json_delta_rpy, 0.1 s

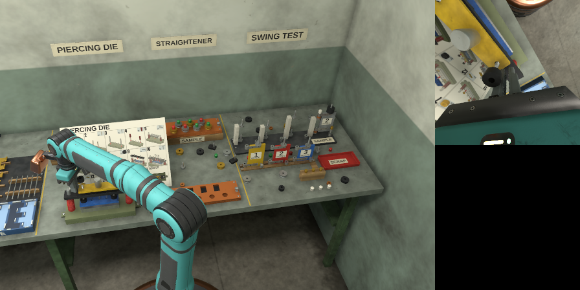R 394 334 149, -1 3 -100, -94 34 2, 7. Base. Camera -686 -34 1300, 74 -12 -67, -13 -99 3

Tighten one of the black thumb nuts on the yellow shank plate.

{"arm": {"position": {"x": -0.1, "y": -0.1, "z": 0.4}, "grip": 0.11}, "base": {"forward": -0.2, "left": -0.6, "turn_left": 0.0}}
